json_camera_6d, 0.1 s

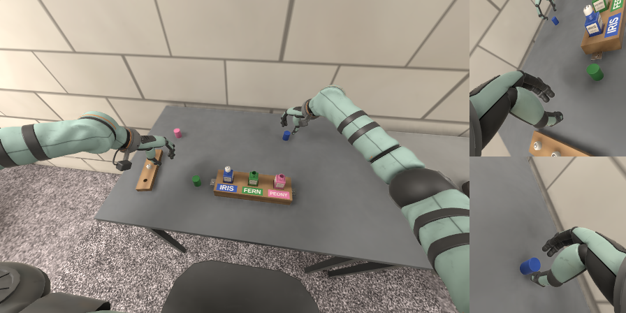R 213 -112 673, 1 62 79, -47 -69 55, 39, tips 12 13 104, 20 65 105, 6 65 105. L -224 8 549, 2 62 78, -69 58 -44, 28, tips 13 -19 104, 20 -59 105, 6 -60 105. Base. Head 8 45. Camera 523, -2 -62 -78
{"right": {"position": [0.213, -0.112, 0.673], "rotation": [-0.883, 0.376, -0.282, -0.470, -0.692, 0.548], "gripper": 0.039, "thumb": [0.012, 0.013, 0.104], "index": [0.020, 0.065, 0.105], "middle": [0.006, 0.065, 0.105]}, "left": {"position": [-0.224, 0.008, 0.549], "rotation": [0.726, 0.531, -0.437, -0.687, 0.577, -0.441], "gripper": 0.028, "thumb": [0.013, -0.019, 0.104], "index": [0.020, -0.059, 0.105], "middle": [0.006, -0.060, 0.105]}, "base": [0.000, 0.000, 0.000], "head": [0.138, 0.787]}

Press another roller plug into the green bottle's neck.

{"right": {"position": [0.213, -0.112, 0.674], "rotation": [-0.883, 0.377, -0.281, -0.470, -0.692, 0.548], "gripper": 0.039, "thumb": [0.012, 0.013, 0.104], "index": [0.020, 0.066, 0.105], "middle": [0.006, 0.065, 0.105]}, "left": {"position": [-0.272, 0.009, 0.568], "rotation": [0.750, 0.511, -0.420, -0.661, 0.598, -0.454], "gripper": 0.028, "thumb": [0.013, -0.020, 0.104], "index": [0.020, -0.060, 0.105], "middle": [0.006, -0.060, 0.105]}, "base": [0.000, 0.000, 0.001], "head": [0.138, 0.786]}
